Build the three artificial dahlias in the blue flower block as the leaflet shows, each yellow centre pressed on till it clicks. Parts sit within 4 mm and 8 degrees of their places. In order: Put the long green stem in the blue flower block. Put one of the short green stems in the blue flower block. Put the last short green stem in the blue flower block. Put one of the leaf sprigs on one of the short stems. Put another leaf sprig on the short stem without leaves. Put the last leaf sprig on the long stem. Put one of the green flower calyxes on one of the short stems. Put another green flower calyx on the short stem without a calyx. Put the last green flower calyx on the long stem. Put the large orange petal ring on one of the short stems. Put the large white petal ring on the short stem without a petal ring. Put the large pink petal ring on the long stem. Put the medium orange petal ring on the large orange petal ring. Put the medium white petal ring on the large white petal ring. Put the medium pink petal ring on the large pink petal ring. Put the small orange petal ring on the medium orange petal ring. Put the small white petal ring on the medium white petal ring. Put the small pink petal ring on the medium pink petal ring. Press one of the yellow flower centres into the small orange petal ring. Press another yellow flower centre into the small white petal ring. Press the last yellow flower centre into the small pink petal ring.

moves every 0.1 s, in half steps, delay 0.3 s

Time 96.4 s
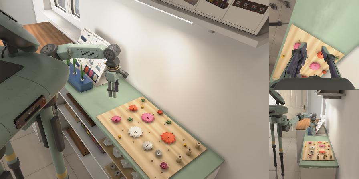C536 R489684492506600497542500591045e402644519

R545524460503536503500
R545526460503536503500
R541528461503536503500
R540530463503536503500
R537538469503526500500
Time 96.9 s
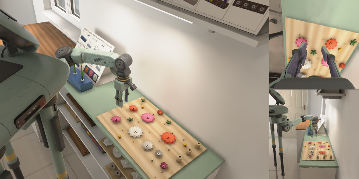C536 R501691481502600498570500571045e421647520

R532544472501514498500
R518538482
R507526492
R500514500
hold
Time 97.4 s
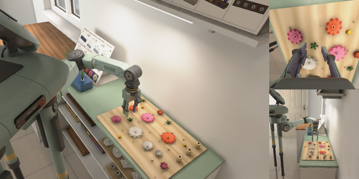C536 R511701472500600500585500553045e434650518

hold
hold
R500512500
R500524500
R500528500
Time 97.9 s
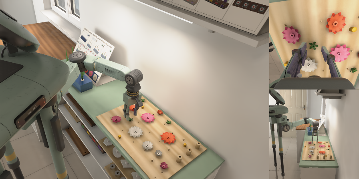C536 R511704472500600500585500553045e434651518

R500524500
R500518500
R500510500
hold
hold
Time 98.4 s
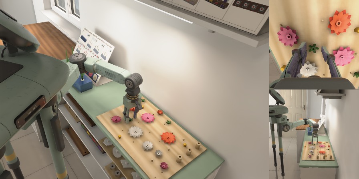C536 R511710472500600500585500553045e434654518

R500500500500500500483
hold
hold
hold
hold
hold
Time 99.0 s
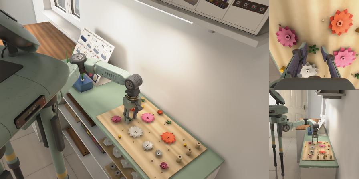C536 R511710472500600500585500553039e434655518

R500500500500500500495
hold
hold
hold
hold
R500482500
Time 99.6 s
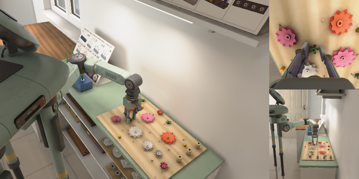C536 R511710472500600500585500553031e434655518

R499462502
R485442514
R470432529
R451432548500502500500e440480509
R439442559500504503500e420468508
R433450566500504503500e407456502
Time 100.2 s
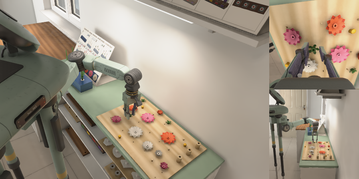C536 R508699475501600500585499553031e429649519

R429452568e403466499
R427456569500502500500e406482496
R426456571500504500500e405468485
R427458569e412468480
R429458571500502503500
